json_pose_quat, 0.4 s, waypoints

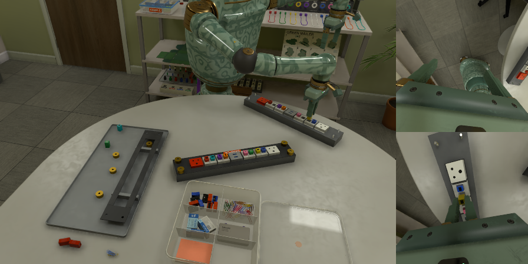R 589 -76 81, 0 0 -100, 3 -100 0, 14. L 435 293 234, 0 0 -100, 0 -100 0, 110. Base. Camera 1009 -1127 763, -57 56 -61, 69 72 1
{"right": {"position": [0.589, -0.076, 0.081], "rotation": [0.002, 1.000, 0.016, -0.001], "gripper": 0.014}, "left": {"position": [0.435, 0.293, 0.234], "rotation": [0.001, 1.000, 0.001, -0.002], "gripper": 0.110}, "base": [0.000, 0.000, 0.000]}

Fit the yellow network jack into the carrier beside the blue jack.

{"right": {"position": [0.591, -0.076, 0.075], "gripper": 0.007}}
